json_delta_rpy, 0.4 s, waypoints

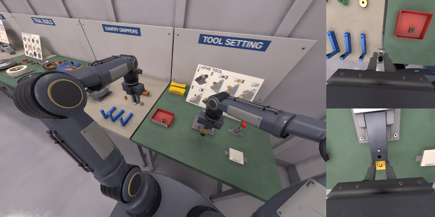R 448 -41 96, 0 0 -100, 1 -100 0, 24. L 415 375 194, -1 0 -100, 0 -100 0, 17. Base. Camera 46 34 627, 63 29 -72, 41 -91 0

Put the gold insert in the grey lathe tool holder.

{"right": {"position": {"x": 0.0, "y": 0.2, "z": -1.6}, "rotation": {"roll": 0.1, "pitch": 0.0, "yaw": 0.0}, "grip": 0.37}, "left": {"position": {"x": 0.2, "y": 0.1, "z": 0.1}, "grip": 0.00}, "base": {"forward": 0.0, "left": 0.2, "turn_left": 0.0}}
